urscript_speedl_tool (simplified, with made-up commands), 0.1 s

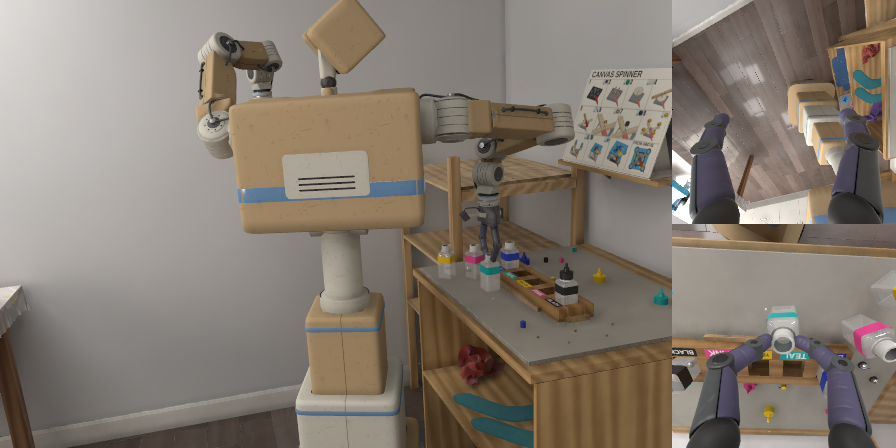R 396 549 1682, 0 100 0, -21 0 98, 22, tips 0 -21 146, 0 18 146. L -234 228 1951, 0 100 0, 99 0 -15, 126, tips 0 75 146, 0 -74 147. Base. Camera 679, -2 24 97, 100 8 0

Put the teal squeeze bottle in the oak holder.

right: speedl(in_tool([-0.135, 0.034, -0.113, 0.00, -0.01, 0.12]), a=5)
right: rq_move(243)
right: set_thumb([0.000, 0.000, 0.000])
right: set_index([0.000, 0.000, 0.000])
left: speedl(in_tool([0.000, 0.000, 0.000, 0.00, 0.00, 0.00]), a=5)
left: rq_move(0)
left: set_thumb([0.000, 0.000, 0.000])
left: set_index([0.000, 0.000, 0.000])
set_base([0.000, 0.000, 0.00])
